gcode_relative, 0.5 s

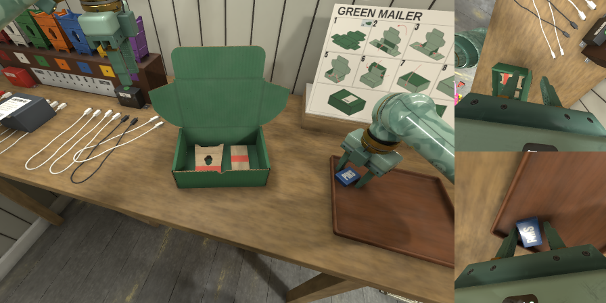R 469 -336 19, 0 1 -100, -88 -47 0, 53. L 582 216 251, 0 -1 -100, 100 3 0, 44. Base. Head 0 49. Camera 161 0 468, 66 0 -75, 0 -100 0

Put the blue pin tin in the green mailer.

T1 G91 G1 X-0.1 Y0.2 Z-1.1 A0.0 B0.1 C-0.5 S32.0
